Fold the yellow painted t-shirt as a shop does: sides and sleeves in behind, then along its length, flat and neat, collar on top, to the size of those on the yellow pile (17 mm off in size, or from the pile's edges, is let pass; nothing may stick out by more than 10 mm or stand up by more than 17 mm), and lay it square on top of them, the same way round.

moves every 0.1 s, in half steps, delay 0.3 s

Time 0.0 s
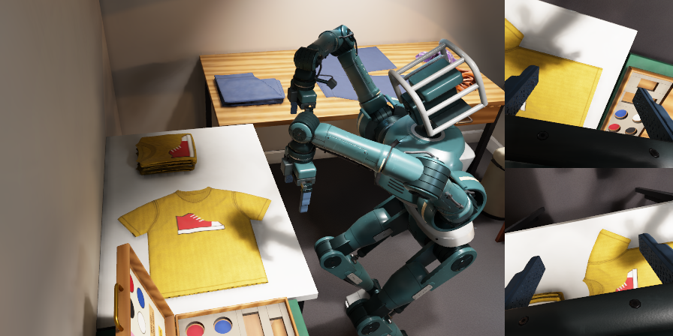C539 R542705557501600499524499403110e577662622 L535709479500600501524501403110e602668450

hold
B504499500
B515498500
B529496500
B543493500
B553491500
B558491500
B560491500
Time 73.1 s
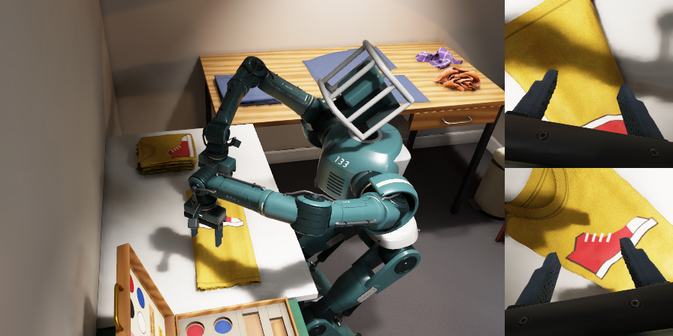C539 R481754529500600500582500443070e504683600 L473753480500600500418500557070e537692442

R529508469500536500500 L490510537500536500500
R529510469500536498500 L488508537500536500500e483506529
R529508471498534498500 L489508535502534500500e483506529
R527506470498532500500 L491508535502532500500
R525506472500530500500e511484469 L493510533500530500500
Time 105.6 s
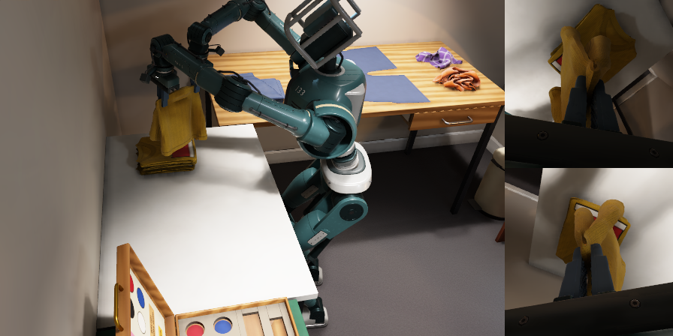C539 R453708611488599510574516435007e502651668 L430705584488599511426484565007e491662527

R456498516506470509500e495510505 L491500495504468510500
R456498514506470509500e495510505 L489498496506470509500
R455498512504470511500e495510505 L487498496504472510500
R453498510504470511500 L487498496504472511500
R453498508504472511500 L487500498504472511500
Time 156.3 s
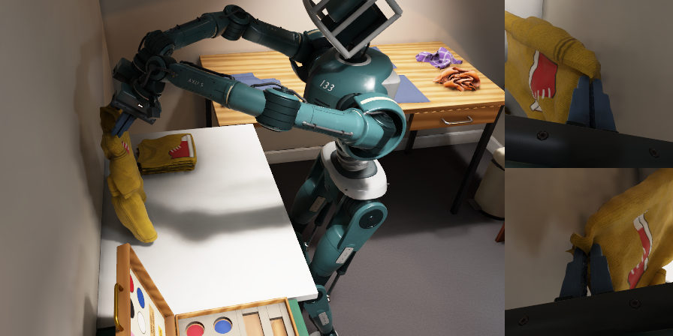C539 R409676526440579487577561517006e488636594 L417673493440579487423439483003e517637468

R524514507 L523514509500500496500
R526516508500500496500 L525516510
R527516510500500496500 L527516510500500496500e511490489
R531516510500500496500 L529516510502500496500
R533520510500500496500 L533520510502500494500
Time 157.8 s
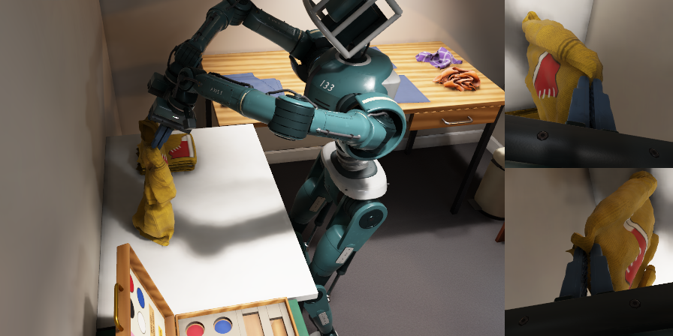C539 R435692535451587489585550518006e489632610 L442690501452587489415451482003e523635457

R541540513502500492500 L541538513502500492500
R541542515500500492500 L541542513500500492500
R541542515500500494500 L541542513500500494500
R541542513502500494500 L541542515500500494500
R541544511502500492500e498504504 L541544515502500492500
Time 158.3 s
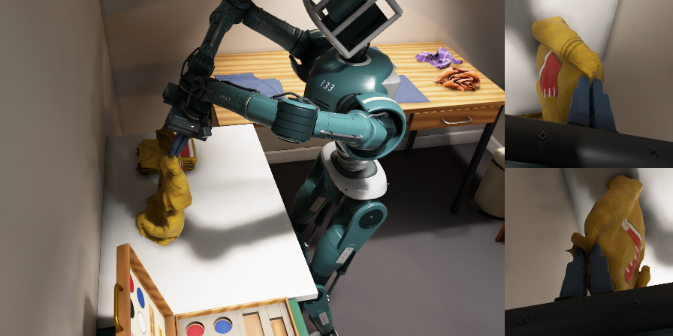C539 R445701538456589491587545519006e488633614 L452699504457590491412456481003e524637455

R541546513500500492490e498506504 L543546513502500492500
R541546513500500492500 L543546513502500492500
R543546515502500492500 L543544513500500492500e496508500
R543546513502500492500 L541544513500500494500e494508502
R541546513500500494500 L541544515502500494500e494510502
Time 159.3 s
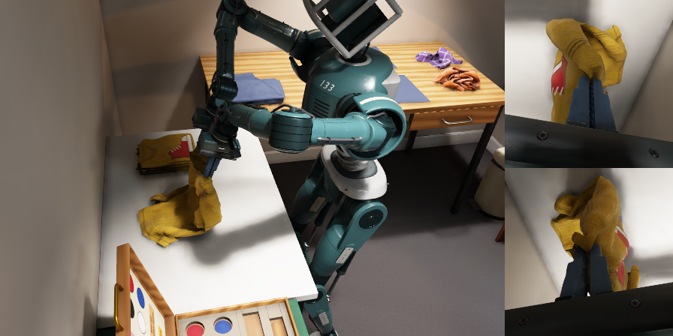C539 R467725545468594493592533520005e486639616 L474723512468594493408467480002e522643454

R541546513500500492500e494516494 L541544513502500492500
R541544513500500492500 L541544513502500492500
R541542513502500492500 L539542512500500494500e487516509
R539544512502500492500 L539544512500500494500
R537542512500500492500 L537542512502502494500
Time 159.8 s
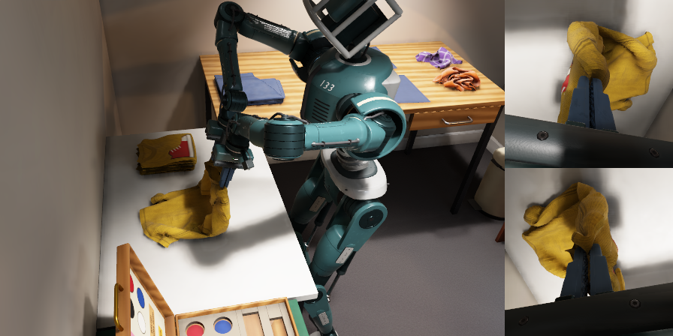C539 R478737549474596494594527520005e484644614 L486735515475597494406474479002e519649455

R537542512500500492500 L539542512502500492500
R537540512502500494500 L537540512500500492500
R537540510502500494500 L535538512500500494500
R535538510500500492500 L535538510502500494500
R533538510500500492500 L535536510502500494500
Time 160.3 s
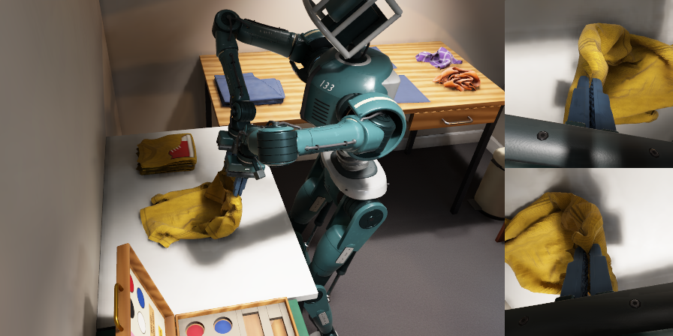C539 R490750552480598496596520521005e482651612 L497748519481598495404481479002e515656458

R531536512502500494500 L533534510500500494500
R533536510502500494500 L533534510500500494500e489522517
R531532510500500494500e496542508 L531534510502500494500
R529530510500500494500e497548512 L529532510
R527530510 L527528510502500496500
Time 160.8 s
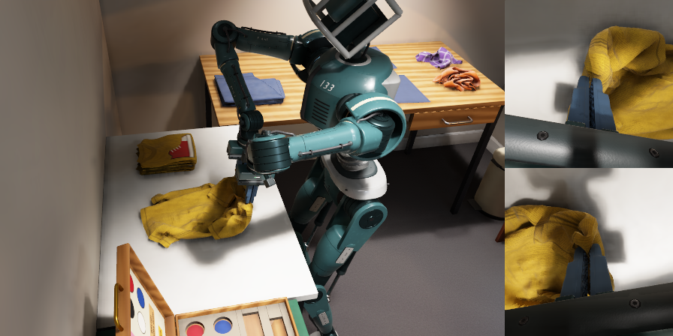C539 R498759555485599497597515521005e480659610 L505756521486599496403486479002e513663461

R526528508500500496500 L526526508500500496500
R526526508502498496500 L526526508500500496500
R523524509502500496500e500528502 L526524508500500496500
R522522507500500496500e501536512 L524522507
R522520507500500496500e503538514 L520520507502500496500
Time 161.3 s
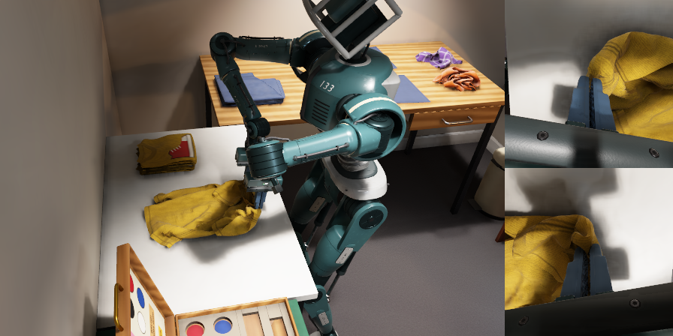C539 R505767557490599498597511521005e479669611 L513764524490599498403490479002e511670463

R520518507e504532506 L518516507
R518514505500500498500 L516514505
R516512505 L518512503
R512510503500500498500 L514510503
R508508502 L508508502500500498500
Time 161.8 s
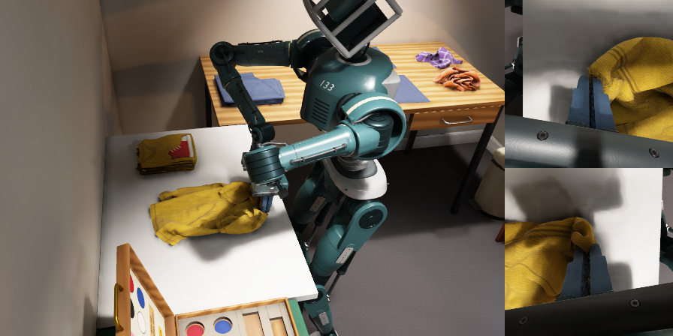C539 R511772559492600498597508521005e480677613 L518770526493600499403493479002e511675465

hold
L500500500
R502502500
R502502500500500498511 L500500500500500500512
R502502500500500500500 L500500500
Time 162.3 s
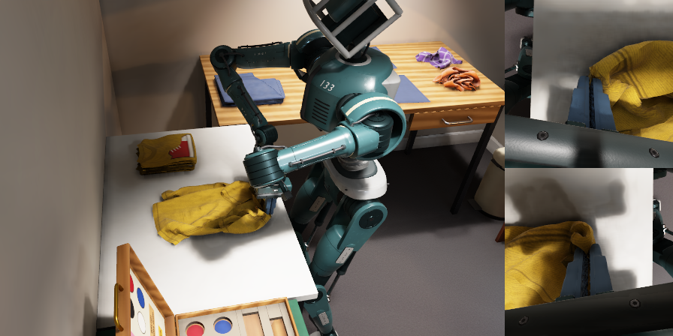C539 R513774560493600498597507521005e480679613 L521772526494600499403493479002e510677466

R502500500500500500519 L502500502500500500518
R506498502 L506498502
R508494502500500500513 L508494502500500500513
R510490503 L510490503
R510484503500500500508 L512484503500500500511
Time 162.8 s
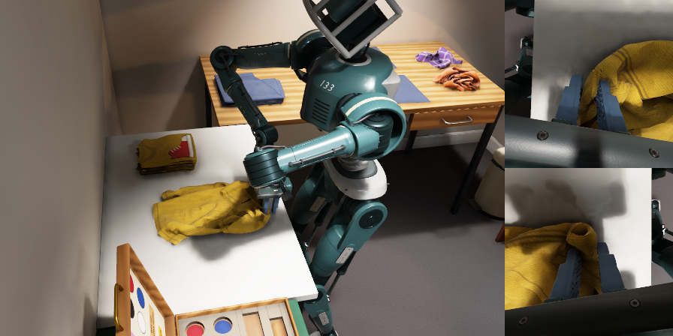C539 R514774560493600498597507521028e480679613 L521772526494600499403493479026e510677466

R510478503 L512478503
R508472502502500498500 L508472500
R506464502 L506466498
R504456504 L504458496
R502450506500500498500 L504450494500500498500
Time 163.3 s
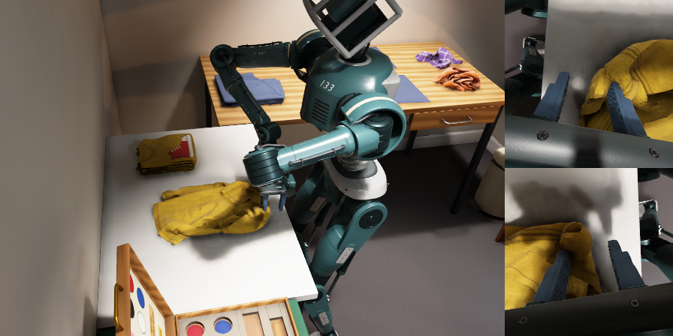C539 R516770561493600498597507521045e480677613 L524768527494600499403493479045e510675466

R500444508 L503446490500500496500
R493440516500500496500e504444530 L499444480500500496500e516444471
R482438525502500496500 L494442466500500494500
R470438536502500494500 L489442451500500494500
R459440544 L484444439500500494500
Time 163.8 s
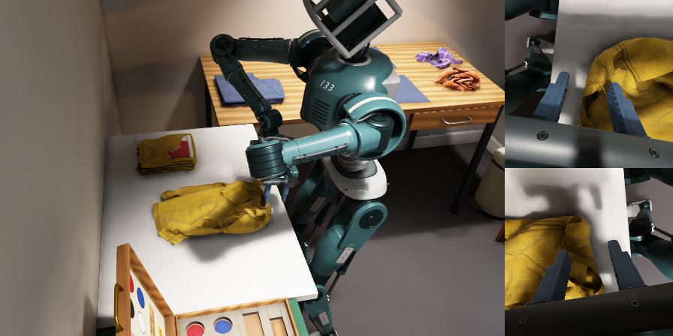C539 R517757562495600499598505521045e480666618 L525755525495600499402495479045e513664461

R451446549500500496500 L478450435500500494500
R447454549 L476458434
R443464545502500498500 L470468438
R441472538 L466474442
R442476532 L463478446
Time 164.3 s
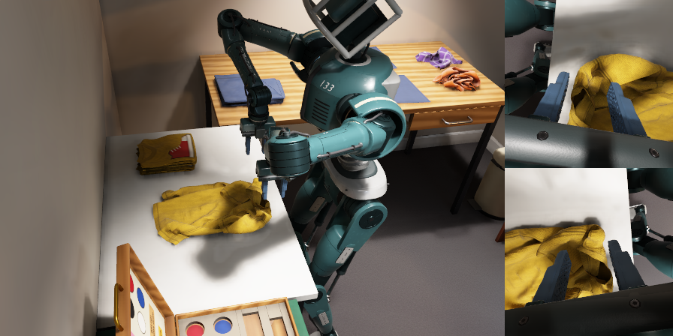C539 R507741573500600500598500521045e488653640 L521740511500600500402500479045e528651443

R440480530 L459482447
R442484528 L459486451
R446490525e515494519 L463492458e521496487
R455494519 L468494466
R463496514 L474496474500500500500
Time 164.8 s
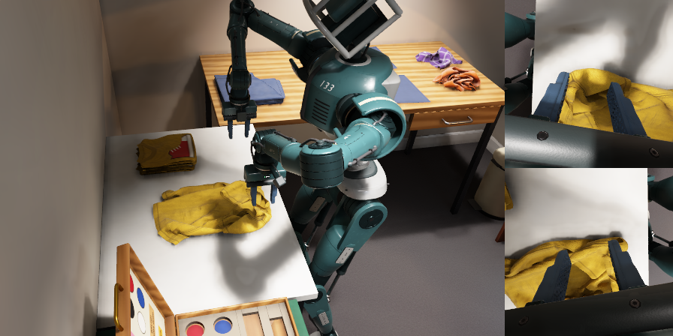C539 R492734582501600500598499521045e496651653 L511734496500600500402500479045e541650433

R477500509 L483500483
R490500503500500502500
hold
hold
L498500500
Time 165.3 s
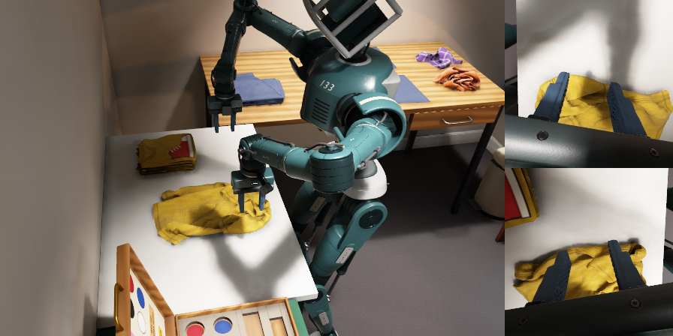C539 R482733586501600500598499521045e497651655 L504733489500600500402500479045e543650431

R496502496500496500500 L494502502500504500500
R491506491500492502503 L488504503500510498503
R485508487500486502500 L482508503500514498500
R481510485500482500500 L476510503500516500500
R479510481500480500500 L472512502500520500500
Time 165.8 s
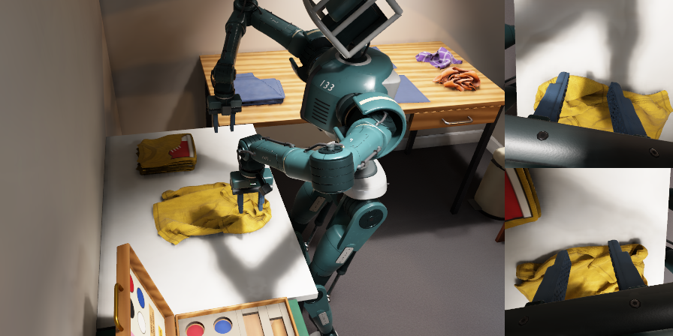C539 R482733586500600500597500523045e497651654 L504733489500600500402500481046e542650432

R475512478500478500503 L470512504500522500500
R471514478500474500500 L466514506500524500500
R469516476502470500500 L464516506500528500504
R468516474500468502500 L460516505500530500500
R466518470500468502503 L458516505500532500505e473508520
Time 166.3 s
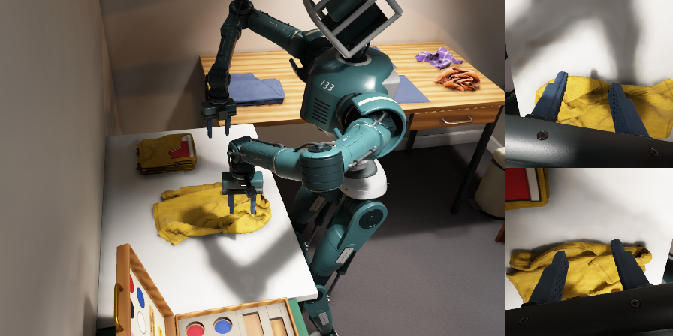C539 R476736581500600500592500540051e492653648 L496736490500600500400500499048e536652435

R464520470500466502500e478508461 L456518505500532500500e470506526
R464520470500464500500 L454520505500534500500
R462518470500464500500 L452520505502536500500
R460520467500464502500 L449520507502536500500
R460520467500462502500 L451520507500536500500
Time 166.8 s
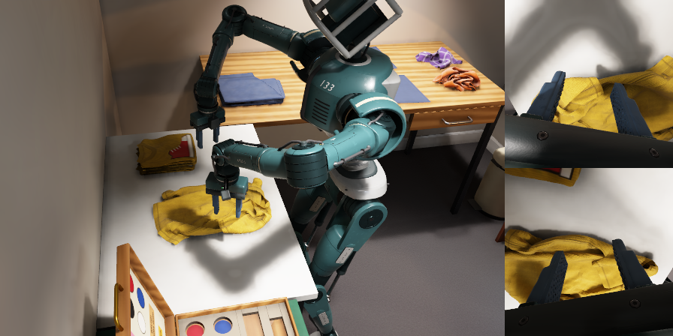C539 R467741574500600500575500566054e487655638 L485741491501600499404501527054e528655441

R458520465500460502504 L451520507500536500504
R460520467502462502500 L449520507500536500500
R460520467500462502505 L450520505500536502500
R460520467500464500500e489518455 L452518505500536502500e476518531
R462520470500464500500 L453518507500536500500e476518533
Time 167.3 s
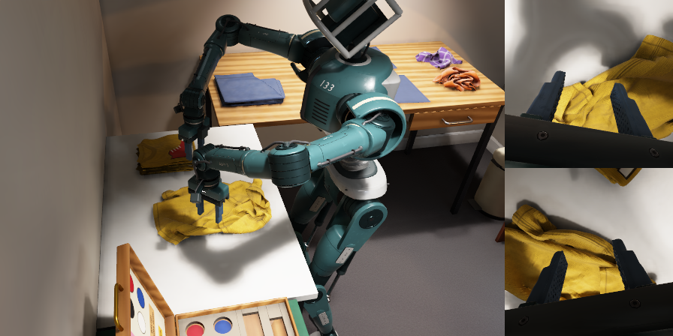C539 R456747565500600500547500588058e482661627 L472746493501600500418501557058e521661448

R464518470500464502500 L453518507500534500500e478524531
R466520472500466502500 L458518505502532500503e482524527
R466518472500468502500 L460518506502530500500e482522529
R468518474500470502500 L460516506500530500500
R469514476500474502500 L464514506500526500500
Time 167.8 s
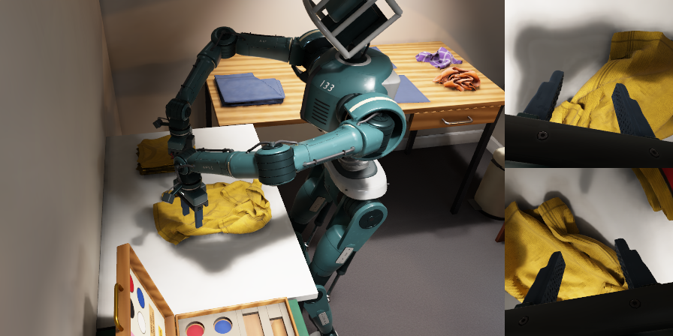C539 R446752556500600500516500599059e480667615 L459751494500600499441501581058e515667457

R475512480502476500500 L468512504500524500500
R477512483502478500500 L472512504500522502500
R479510485500480502500 L474510504500518502500
R485508487500484502500 L480508503500514500500
R489506489500488500500 L486504503500510500500
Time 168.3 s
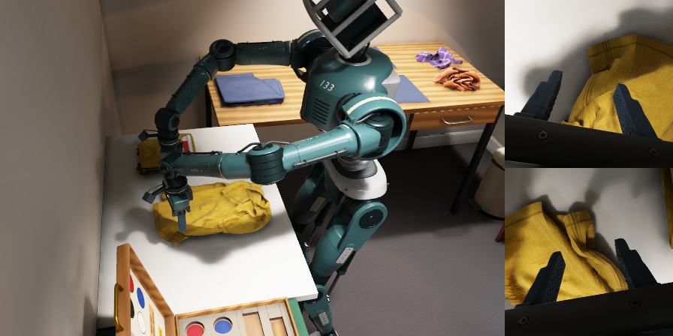C539 R437756549500600500488500599059e480674605 L448755495500600500465500594061e511673465

R494504494 L492502500500506500500
L498502500
hold
hold
hold
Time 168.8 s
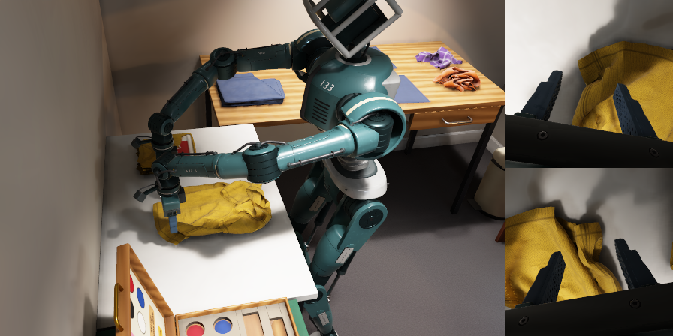C539 R435758547500600500479500598059e480676601 L445757496500600500472500596061e509676468

hold
R500504500 L500502500500492502496
R500508500500498502500 L502504500502486502492
R500512500 L502506502502480502500
R500516500500498500497 L504508502502476502497
R500520498500498500500 L504512502502472502500
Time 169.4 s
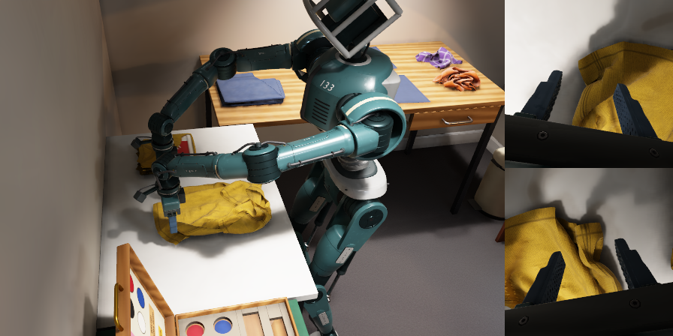C539 R435758547500600500479500598059e480676601 L445757496499600500469500595054e510676468

R502522496500496500500 L504516500502470502497e500502498
R502524498 L506518500502470502500
R500524500500498500500 L506520502502472502496
R500526500 L504522500502472502500
R502526498500498500496 L504524502502474500497
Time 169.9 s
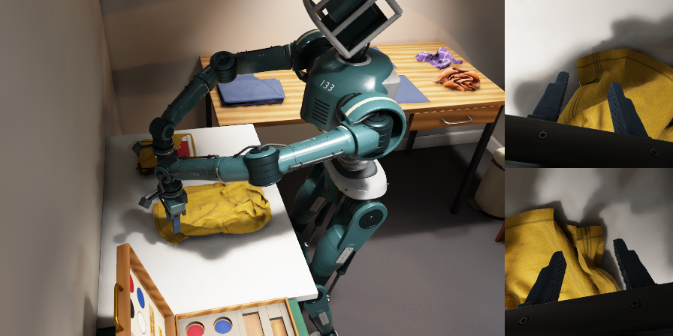C539 R435763547500600500477500597056e481680600 L446760496497600501447497585047e510676466

R500526498 L504526502502478500500
R500526500 L504528502502482502500
R500524500 L504526500502486502500
R500522500 L504526500502488500500e502508504
R500520500 L502526500502490500500
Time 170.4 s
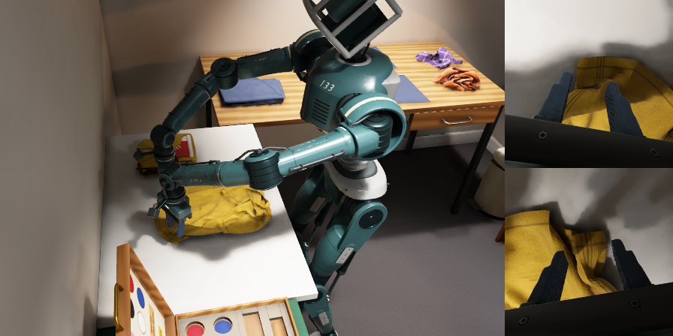C539 R435771546500600500475500597052e482685597 L447767497496600503428495569040e511680467

R500516502 L500524500500494502500
R500514500 L502520502500496500500
R500510500 L500514502
R498506500 L500508500
L500502500
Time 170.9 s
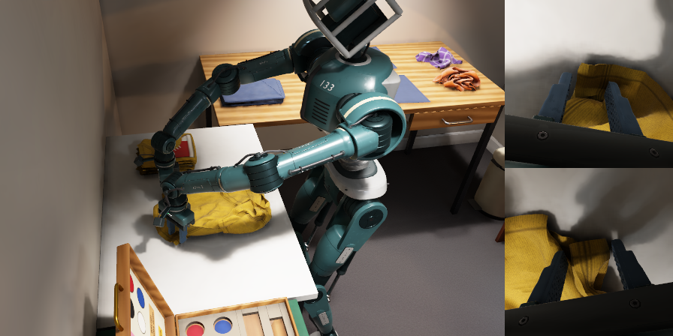C539 R435775547500600500475500597052e483688595 L448773497495600503423494563040e511684468

hold
hold
R500500500500500500496 L500502500
R500500500500500500490 L500504500500500500496
L500504500
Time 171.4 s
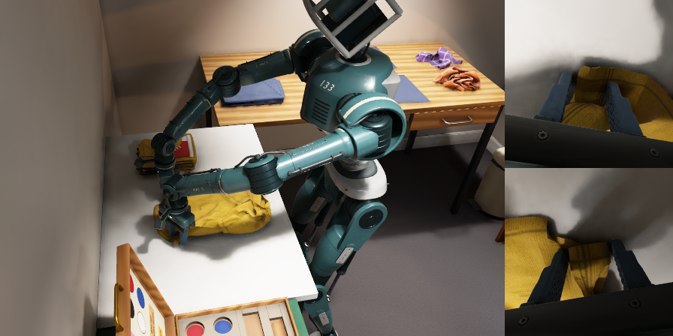C539 R435776546500600500475500597052e483689595 L448775497495600504422494563040e511684468

L500504500
hold
hold
R500500500500500500493 L500500500500500500495
hold
